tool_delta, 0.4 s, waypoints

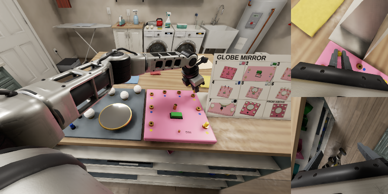R 464 338 -66, 15 98 9, 53 0 -85, 110. L 270 371 461, 48 87 15, 29 0 -96, 12. Base. Head 28 43. Camera 1354, 0 68 73, 100 0 0

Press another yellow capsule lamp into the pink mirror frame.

R500500500 L497499506500500500488 B500500500
